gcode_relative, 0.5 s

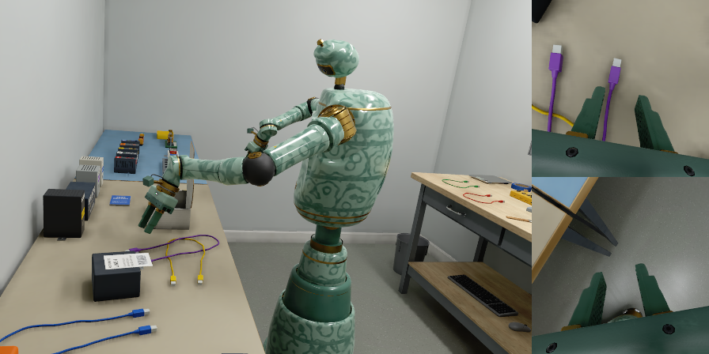R 398 -391 124, 40 -18 -90, -42 -91 -1, 35. L 582 403 77, 35 32 -88, 70 -71 2, 36. Base. Camera 120 1638 627, 9 -96 -26, -99 -12 11

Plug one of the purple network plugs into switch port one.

T2 G91 G1 X-58.7 Y55.0 Z2.7 A-0.1 B-0.3 C6.1 S35.9
